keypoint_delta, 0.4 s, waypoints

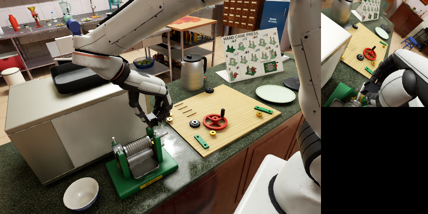R -71 396 539, -1 100 0, 86 1 50, 24, tips 21 45 177, 29 91 178, 5 91 178, -18 85 173, -39 88 155. Base. Camera 626, -5 56 83, 100 9 0

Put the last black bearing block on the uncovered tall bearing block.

R498527499513499507488499493t502515496i500491497m500496499l500500500 B500500500
